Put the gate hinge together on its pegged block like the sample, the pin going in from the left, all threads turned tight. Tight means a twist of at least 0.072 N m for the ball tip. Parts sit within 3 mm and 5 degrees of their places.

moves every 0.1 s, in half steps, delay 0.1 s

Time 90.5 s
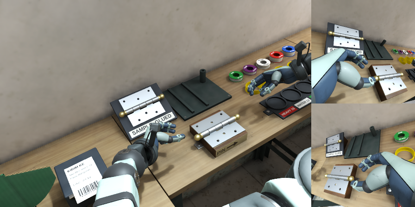C540 R561635409426533442455541580034t512516604i520563605m506563605r491534556e674586413 L498637374585536539548478415033t513484604i520438605m505438605r492466556e477591268

L500494500
hold
hold
hold
hold
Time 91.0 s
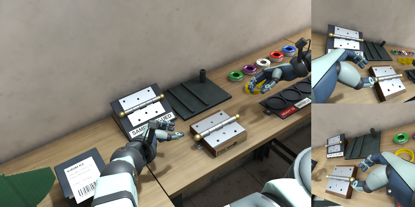C540 R561634409426533442455541580034t512516604i520563605m506563605r491534556e675585412 L497636374585536539548478415033t513484604i520438605m505438605r492466556e478591267

hold
hold
hold
hold
hold
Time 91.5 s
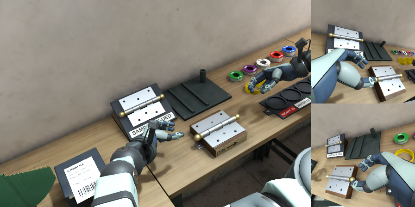C540 R561634409426533442455541580034t512516604i520563605m506563605r491534556e675585412 L497636374585536539548478415033t513484604i520438605m505438605r492466556e478591267

done
